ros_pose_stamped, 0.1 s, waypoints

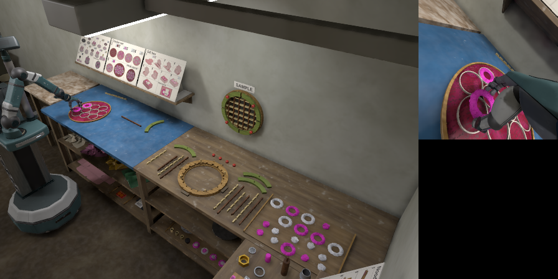R -50 535 57, 0 0 -100, -17 98 0, 66, tips 15 7 124, 24 88 125, 6 89 126. Base. Camera 2306 -547 1393, -50 63 -59, 79 62 -1
pose: {position: {x: -0.0499, y: 0.5355, z: 0.0574}, orientation: {x: -0.088, y: 0.996, z: 0.000, w: 0.000}}
gripper: {position: 0.0660}
thumb: {thumb_x: 0.0149, thumb_y: 0.0072, thumb_z: 0.1240}
index: {index_x: 0.0242, index_y: 0.0878, index_z: 0.1254}
middle: {middle_x: 0.0064, middle_y: 0.0887, middle_z: 0.1256}
base: {forward: 0.0000, left: 0.0000, turn_left: 0.000}

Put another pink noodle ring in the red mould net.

pose: {position: {x: -0.0488, y: 0.5281, z: 0.0353}, orientation: {x: -0.088, y: 0.996, z: 0.000, w: 0.000}}
gripper: {position: 0.0520}
thumb: {thumb_x: 0.0156, thumb_y: 0.0164, thumb_z: 0.1240}
index: {index_x: 0.0246, index_y: 0.0833, index_z: 0.1255}
middle: {middle_x: 0.0063, middle_y: 0.0846, middle_z: 0.1254}
base: {forward: 0.0005, left: 0.0000, turn_left: 0.000}
